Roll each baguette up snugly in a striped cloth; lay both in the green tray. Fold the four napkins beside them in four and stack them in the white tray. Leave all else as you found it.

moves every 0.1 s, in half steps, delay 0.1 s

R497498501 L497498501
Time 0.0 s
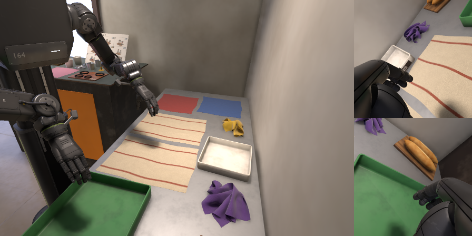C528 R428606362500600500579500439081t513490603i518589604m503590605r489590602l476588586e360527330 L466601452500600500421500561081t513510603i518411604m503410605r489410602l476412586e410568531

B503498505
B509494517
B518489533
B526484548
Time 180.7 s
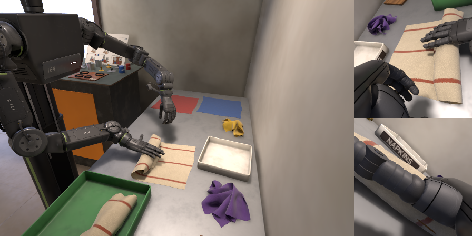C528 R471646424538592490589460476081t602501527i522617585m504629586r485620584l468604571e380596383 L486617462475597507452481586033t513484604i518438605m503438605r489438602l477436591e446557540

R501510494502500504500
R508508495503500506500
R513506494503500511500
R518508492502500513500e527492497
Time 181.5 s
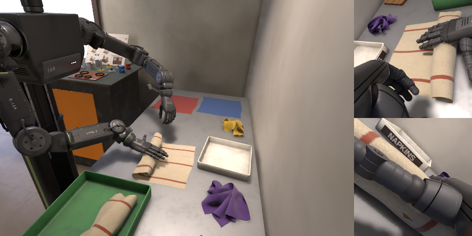C528 R475646423531595491591468476081t602501527i522616587m504629586r485620584l467604570e384595382 L486617462475597507452481586033t513484604i518438605m503438605r489438602l477436591e446557540

R520508493505500515500
R517506494505500515500
R516506493505500515500l500501500
R515506495504500514500
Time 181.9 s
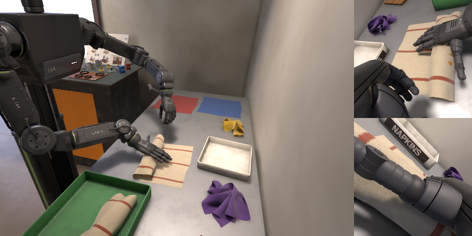C528 R478648422522597494594477475081t602501527i522615587m504629586r485620584l468603572e389594383 L486617462475597507452481586033t513484604i518438605m503438605r489438602l477436591e446557541

R509506496503500511500
Rl500501499
R501504498l500501498
hold
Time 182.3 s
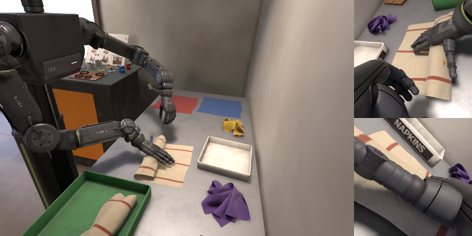C528 R480648422516599495595484475081t602501527i522615588m504629586r485620584l468604571e392593383 L486617462475597507452481586033t513484604i518438605m503438605r489438602l477436591e446557541

Rl499502498
hold
hold
Rl500499501
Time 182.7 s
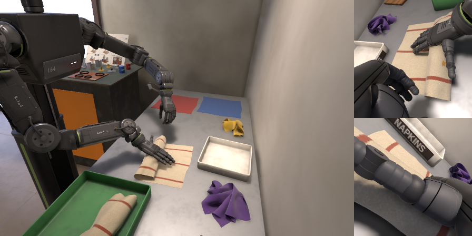C528 R480648421515599496595484474081t602501527i522615588m504629586r485620584l467605569e392593384 L486617462475597507452481586033t513484604i518438605m503438605r489438602l477436591e446557541

Rl501498502
Rl501498502
hold
hold
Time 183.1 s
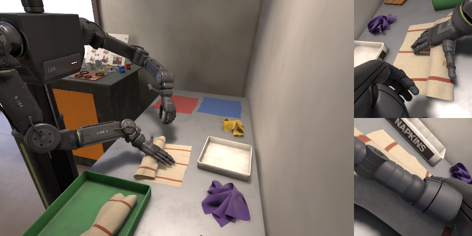C528 R480649421515599496595484474081t602501527i522615588m504629586r485620584l468603571e392593384 L486617462475597507452481586033t513484604i518438605m503438605r489438602l477436591e446557541

R497496498
R497490498
R494484499499500497500
R490478501500500493500
R479478504496498486500
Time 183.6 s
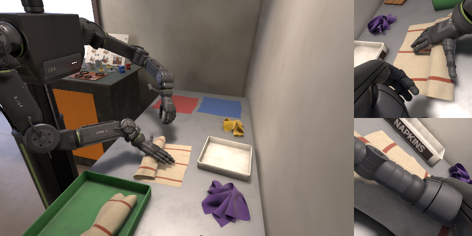C528 R480647421515599496595484475081t602501527i522615588m504629586r485620584l468603571e391593383 L486617462475597507452481586033t513484604i518438605m503438605r489438602l477436591e446557541

R470478508494498478500
R460484509493498473500
R453492509492498467500
R447496511492498463500e447512492
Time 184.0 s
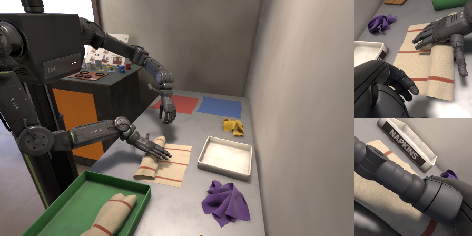C528 R476644422526596493593474476081t602501527i522615588m504629586r485620584l468603571e386594381 L486617462475597507452481586033t513484604i518438605m503438605r489438602l477436591e446557541

R446498510490496462500
R449498512492496463500
R456498511492496467500
R464500509494498475500
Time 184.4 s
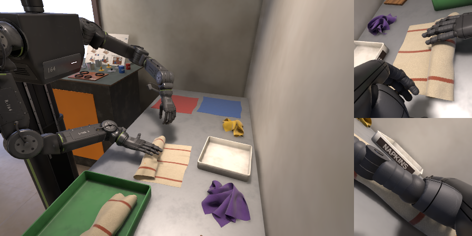C528 R468643424545589489586454479081t602501527i522615588m504629586r485620584l468603571e377596380 L486617462475597507452481586033t513484604i518438605m503438605r489438602l477436591e446557541

R475500506497498482500
R486500504
hold
R496500500
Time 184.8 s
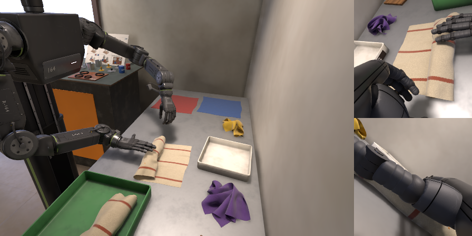C528 R464643425556582487580443482081t602501527i522615588m504629586r485620584l468603571e373597380 L486617462475597507452481586033t513484604i518438605m503438605r489438602l477436591e446557541

hold
hold
hold
R500506500498502499500
R502512501498504499500
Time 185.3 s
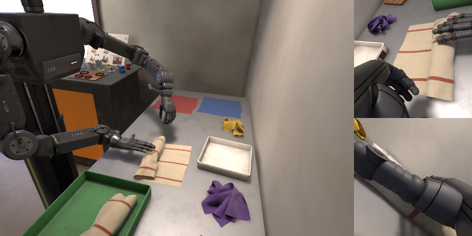C528 R464643425556582487580443482081t602501527i522615588m504629586r485620584l468603571e373597380 L486617462475597507452481586033t513484604i518438605m503438605r489438602l477436591e446557541

R503520502500506500500
R503522502500506500500
R503520499
R501514498
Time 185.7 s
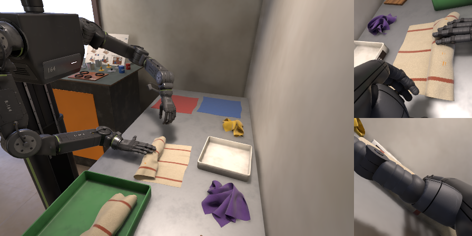C528 R465646426556582485579442480081t602501527i522618585m504629586r485620584l468603571e374597383 L486617462475597507452481586033t513484604i518438605m503438605r489438602l477436591e446557541

R498510499
hold
hold
Ri500495505
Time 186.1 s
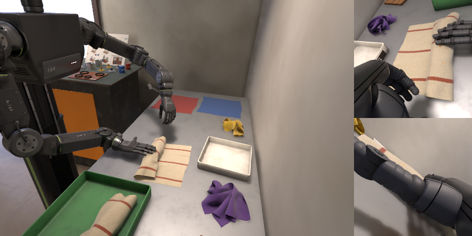C528 R465647426556581484578441479081t602501527i522620582m504629586r485621582l468603571e374598384 L486617462475597507452481586033t513484604i518438605m503438605r489438602l477436591e446557540

hold
Ri500496505
R501502498
R506502497501500503500
R513502494
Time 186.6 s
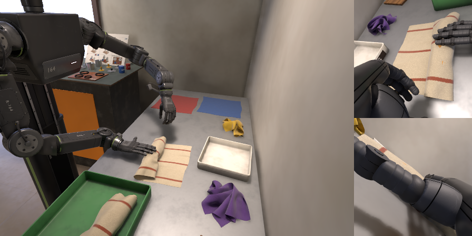C528 R465647426556581484578442479081t602501527i522621582m504629586r485621582l468603571e374598384 L486617462475597507452481586033t513484604i518438605m503438605r489438602l477436591e446557540

R518502492
R521502492501500505500
R523502493i500496504
R523502493501500505500
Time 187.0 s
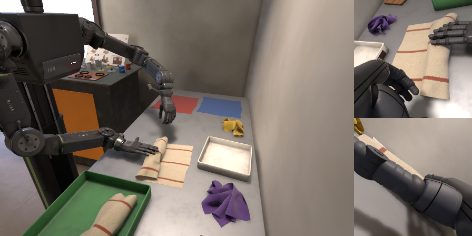C528 R468647425556582485579442479081t602501527i522621582m504629586r485621583l468603571e376597385 L486617462475597507452481586033t513484604i518438605m503438605r489438602l477436591e446557540

R521502492501500505500
R521502492503500506500
R521502492502500508500
R521502492
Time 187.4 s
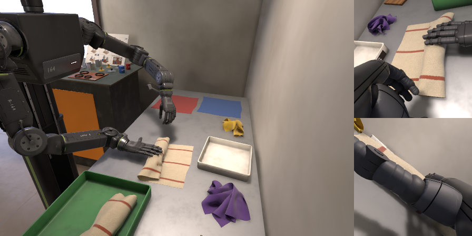C528 R472647424554583485580444479081t602501527i522620582m504629586r485621583l468604570e378597385 L486617462475597507452481586033t513484604i518438605m503438605r489438602l477436591e446557540

R518502492501500505500
R513502494501500505500
Rl500499502
hold
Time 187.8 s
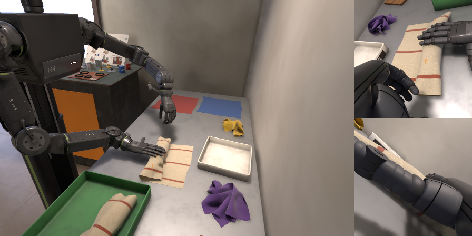C528 R475646423552584485581446478081t602501527i522620582m504629586r485621583l468605569e381597385 L486617462475597507452481586033t513484604i518438605m503438605r489438602l477436591e446557541

hold
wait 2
R505504496502500504500
R510504494
R517502494503500506500
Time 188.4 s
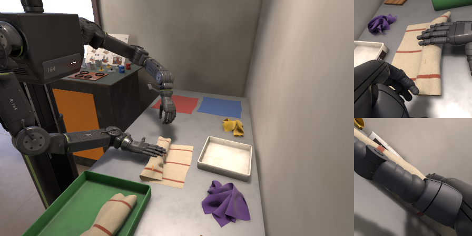C528 R475646423552584485582446478081t602501527i522620582m504629586r485620583l468605569e381596385 L486617462475597507452481586033t513484604i518438605m503438605r489438602l477436591e446557540

R520502493502500508500
R520502493504500509500l500499502
R521504492504500509500e524494495
R521504492504500509500l500499501
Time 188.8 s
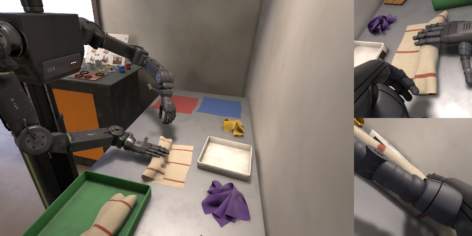C528 R478646422549586486583449478081t602501527i522619583m504629586r485620584l468606569e383596386 L486617462475597507452481586033t513484604i518438605m503438605r489438602l477436591e446557540

R521506492504500509500l499500500
R521506492504500509500
R519506491504500509500
R517506491504500509500l499499501
